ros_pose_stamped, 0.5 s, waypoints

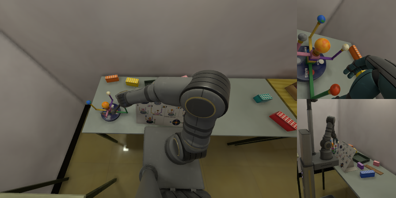R 311 339 188, 0 0 -100, 81 59 0, 53, tips 12 7 104, 18 72 105, 4 72 105. Base. Camera 7 161 752, 52 1 -86, 2 -100 0
pose: {position: {x: 0.3107, y: 0.3391, z: 0.1879}, orientation: {x: 0.452, y: 0.892, z: 0.001, w: 0.001}}
gripper: {position: 0.0527}
thumb: {thumb_x: 0.0125, thumb_y: 0.0069, thumb_z: 0.1044}
index: {index_x: 0.0182, index_y: 0.0720, index_z: 0.1054}
middle: {middle_x: 0.0041, middle_y: 0.0724, middle_z: 0.1053}
base: {forward: 0.0000, left: 0.0000, turn_left: 0.000}

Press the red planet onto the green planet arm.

pose: {position: {x: 0.2589, y: 0.3392, z: 0.2719}, orientation: {x: 0.451, y: 0.892, z: 0.000, w: 0.000}}
gripper: {position: 0.0645}
thumb: {thumb_x: 0.0127, thumb_y: 0.0005, thumb_z: 0.1044}
index: {index_x: 0.0177, index_y: 0.0777, index_z: 0.1054}
middle: {middle_x: 0.0036, middle_y: 0.0774, middle_z: 0.1052}
